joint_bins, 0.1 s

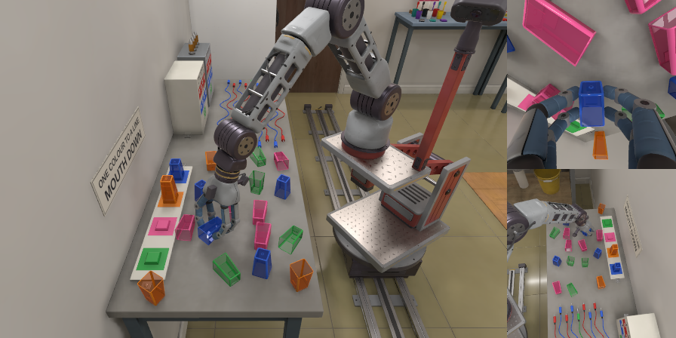R joints -10 38 95 -1 27 -99, 958 118 50, 32 5 -95, -33 94 -6, 30, tips 18 -23 147, 18 23 147, -18 26 147, -18 -25 147. Torso joints 382. Base. Camera 1152 667 680, -39 -69 -61, -87 50 0

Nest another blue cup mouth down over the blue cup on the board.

127 125 125 106 139 121 30 128 128 128 128 128 128 128 128 128 128 128 128 128 128 128 128
